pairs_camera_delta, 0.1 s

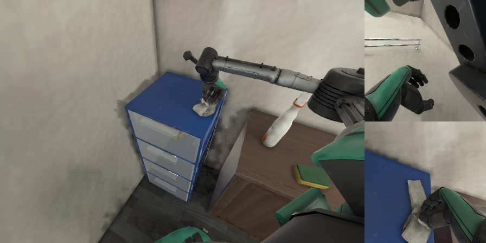R 111 -104 652, -16 68 72, 74 -40 54, 5, tips 15 38 124, 21 58 125, 4 59 125, -13 57 122, -28 59 109. L -264 381 363, -25 -46 85, 4 87 48, 42, tips 15 -18 124, 21 -75 125, 4 -76 125, -12 -76 122, -27 -78 109. Base. Head -25 41. Camera 658, 4 -69 -72

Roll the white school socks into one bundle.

R: position x=+13 y=-11 z=+10 rotation rx=+0.2 ry=+0.0 rz=+0.0 grip=-1 thumb thumb_x=+0 thumb_y=-3 thumb_z=+1 index index_x=+0 index_y=+0 index_z=+1 middle middle_x=+0 middle_y=+0 middle_z=+0 ring ring_x=+0 ring_y=+2 ring_z=+0 little little_x=+0 little_y=+2 little_z=+0 | L: position x=+0 y=+0 z=+0 thumb thumb_x=+0 thumb_y=+0 thumb_z=+0 index index_x=+0 index_y=+0 index_z=+0 middle middle_x=+0 middle_y=+0 middle_z=+0 ring ring_x=+0 ring_y=+0 ring_z=+0 little little_x=+0 little_y=+0 little_z=+0
